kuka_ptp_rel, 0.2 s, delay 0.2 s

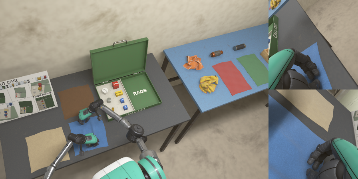R joints 76 17 -60 45 -88 72 118, 638 -72 14, 0 1 -100, 19 98 1, 6, tips 16 40 122, 23 63 124, 6 59 124, -10 40 64, -21 39 58. L joints 76 29 -79 92 97 -63 -46, 452 -39 14, 0 -1 -100, 18 98 -1, 6, tips 16 -39 122, 23 -61 124, 6 -61 124, -10 -40 64, -21 -39 58. Torso joints 238. Base. Camera -84 180 1637, 40 -37 -83, -53 -84 12

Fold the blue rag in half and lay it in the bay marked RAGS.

R: PTP_REL {A1 -0.03, A2 0.07, A3 0.03, A4 0.05, A5 0.04, A6 0.01, A7 -0.03}
R: GRIP(0.0)
R: SET_thumb({thumb_x 0.8, thumb_y 4.3, thumb_z -1.8})
R: SET_index({index_x -0.3, index_y -2.5, index_z -0.5})
R: SET_middle({middle_x 0.0, middle_y -2.0, middle_z -0.5})
R: SET_ring({ring_x 0.0, ring_y -0.1, ring_z -1.5})
R: SET_little({little_x 0.3, little_y 0.0, little_z -1.0})
L: PTP_REL {A1 0.03, A2 -0.08, A3 -0.03, A4 -0.03, A5 -0.04, A6 -0.01, A7 0.07}
L: GRIP(0.0)
L: SET_thumb({thumb_x 1.9, thumb_y -16.0, thumb_z -6.0})
L: SET_index({index_x -0.8, index_y 6.6, index_z -2.3})
L: SET_middle({middle_x -0.5, middle_y 6.6, middle_z -3.0})
L: SET_ring({ring_x 0.1, ring_y -0.1, ring_z -2.4})
L: SET_little({little_x 0.2, little_y 0.4, little_z -1.9})
